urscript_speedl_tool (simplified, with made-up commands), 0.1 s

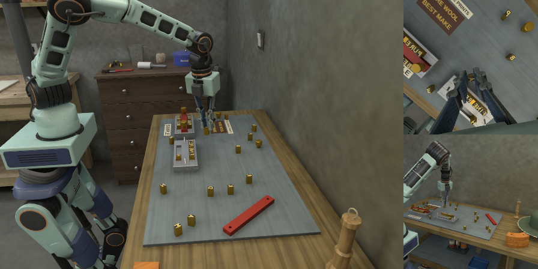R 6 414 930, 7 99 12, 90 -1 -44, 15. Base. Camera 517, -1 44 90, 100 3 0

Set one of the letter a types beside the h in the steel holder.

speedl(in_tool([-0.249, -0.137, -0.031, 0.10, -0.02, -1.13]), a=5)
rq_move(238)
set_base([0.000, 0.000, 0.00])
